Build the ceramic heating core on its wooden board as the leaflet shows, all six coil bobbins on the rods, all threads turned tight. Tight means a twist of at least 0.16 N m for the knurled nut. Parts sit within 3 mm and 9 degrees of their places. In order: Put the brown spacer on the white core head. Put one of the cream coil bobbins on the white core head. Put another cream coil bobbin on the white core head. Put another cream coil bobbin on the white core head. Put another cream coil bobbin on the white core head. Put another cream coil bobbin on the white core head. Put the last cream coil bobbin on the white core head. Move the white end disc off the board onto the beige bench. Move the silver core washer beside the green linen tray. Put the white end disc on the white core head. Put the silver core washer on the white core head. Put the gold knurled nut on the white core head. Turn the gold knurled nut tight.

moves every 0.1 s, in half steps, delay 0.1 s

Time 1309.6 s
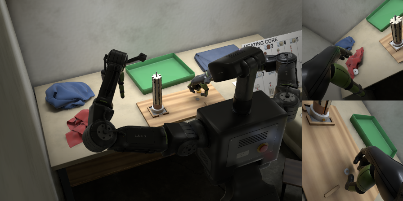C538 R548785619500600500417500555018t517524607i517570608m506543574r490540566l478539560e643725594 L456713543500600500537500407096t515512623i521394624m504394625r487393622l472396602e450692451

R503530500
R503518500
R501508498
hold
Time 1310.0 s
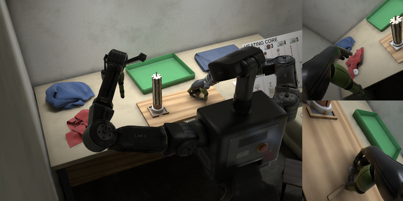C538 R548791619500600500417500555018t517524607i517570608m506543574r490540566l478539560e643727594 L456713544500600500537500407096t515512623i521394624m504394625r487393622l472396602e450692451

hold
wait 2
Rt501505500i501495500
hold
Ri501495500
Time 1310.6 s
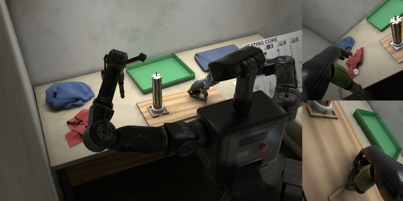C538 R548791619500600500417500555015t517526607i517568608m506543574r490540566l478539560e643728594 L456713543500600500537500407096t515512623i521394624m504394625r487393622l472396602e450692451

Ri500495500
Rt500501500i500495500
Rt500501500i501495500
Rt500503500i501495500
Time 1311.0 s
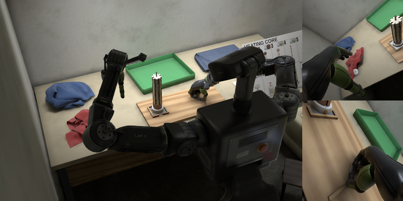C538 R548791619500600500417500555008t518529607i518561608m506543574r490540566l478539560e643728594 L456713543500600500537500407096t515512623i521394624m504394625r487393622l472396602e450692451

Rt500504500i501495500
Rt500504500i500495500
Rt500504500i500495500
Ri500495500
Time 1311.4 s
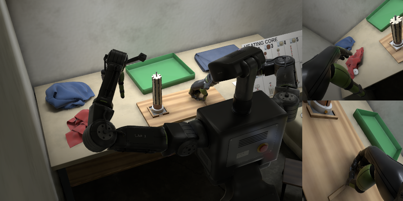C538 R548791619500600500417500555001t518534607i519556608m506543574r490540566l478539560e643728594 L456713543500600500537500407096t515512623i521394624m504394625r487393622l472396602e450692451

Rt500503499i501495499
Rt500503499
Rt500503500
Rt500503500
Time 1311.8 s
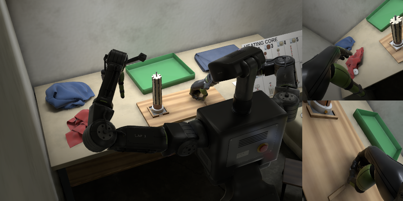C538 R548791619500600500417500555000t518538607i520551608m506543574r490540566l478539560e643728594 L456713543500600500537500407096t515512623i521394624m504394625r487393622l472396602e450692451

Rt500504500
Rt500505500
Rt500502500
Rt500502498i500497498m500500499r500500499l501500499
R503496500i500497498m500500498r500500498l501500498
R503486500t500497500i500502499l500500499
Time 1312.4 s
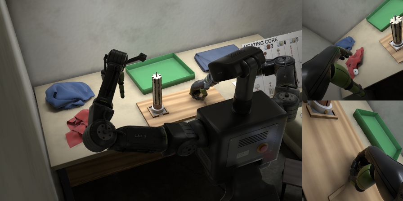C538 R548791619500600500417500555000t517540606i519551607m506543573r490540565l479539559e643727594 L456713543500600500537500407096t515512623i521394624m504394625r487393622l472396602e450692451

R503472500t500490501i499512501m500501500r501500500
R502464497t499486500i498517500m500500502r500500502l500500501
R502462497t500489499i498516500
R503464500t500492500
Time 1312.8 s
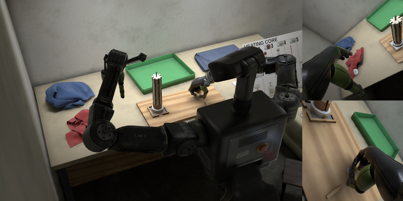C538 R548784619500600500417500555013t517527606i518566607m506543574r490540566l478539559e643725593 L456713543500600500537500407096t515512623i521394624m504394625r487393622l472396602e450692451

R503470500t500496500
R501480498
hold
R503498500
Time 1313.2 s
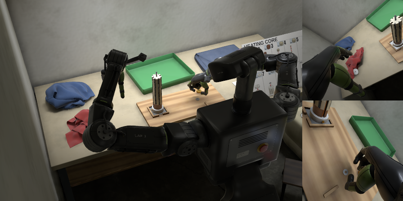C538 R548780619500600500417500555018t517524606i517570607m506543575r490540566l479539559e644723593 L456713543500600500537500407096t515512623i521394624m504394625r487393622l472396602e450692451

hold
R503502500
R501516498e497500500
R501532498
R500538500
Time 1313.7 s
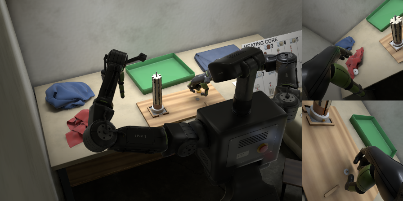C538 R548784619500600500417500555018t517524606i517570607m506543575r490540566l479539559e643724594 L456713543500600500537500407096t515512623i521394624m504394625r487393622l472396602e450693451

R502536501
R503528500
R503518500
R501508498
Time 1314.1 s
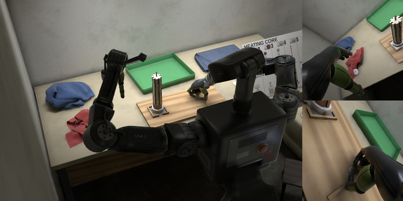C538 R548791619500600500417500555018t517524606i517570607m506543575r490540566l479539559e643727594 L456713544500600500537500407096t515512623i521394624m504394625r487393622l472396602e450693451

hold
R501498498
hold
Rt500505500i500495500
hold
Rt501504500
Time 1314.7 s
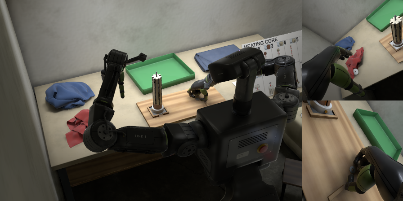C538 R548791619500600500417500555017t517524606i517569607m506543575r490540566l479539559e643727594 L456713543500600500537500407096t515512623i521394624m504394625r487393622l472396602e450693451

Rt501502500i501495500
hold
Rt500502500i500495500
Rt500503500i500495500
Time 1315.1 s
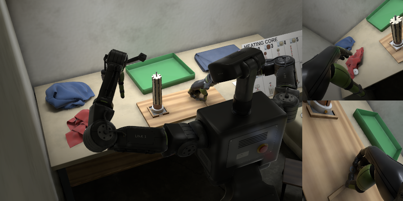C538 R548791619500600500417500555010t518529606i518563607m507543575r490540566l479539559e643727594 L456713543500600500537500407096t515512623i521394624m504394625r487393622l472396602e450693451

Rt500503500
Rt500503500i501495500
Rt500503500i501495500
Rt500503500i501495500
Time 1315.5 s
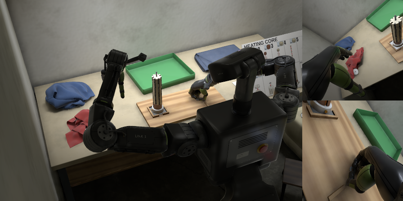C538 R548791619500600500417500555004t518532606i518558608m507543575r490540566l479539559e643727594 L456713543500600500537500407096t515512623i521394624m504394625r487393622l472396602e450693451

Rt500503500i500495500
Rt500503500i500496500
Rt500504500
Rt500504500
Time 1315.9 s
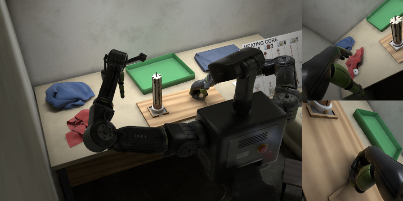C538 R548791619500600500417500555000t518536607i519552608m507543574r490540566l479539559e643727594 L456713543500600500537500407096t515512623i521394624m504394625r487393622l472396602e450693451

Rt500504500
Rt500505500
Rt500500499
Rt500502498i500497498m500500498r500500498l500500499
R503496500i501497498
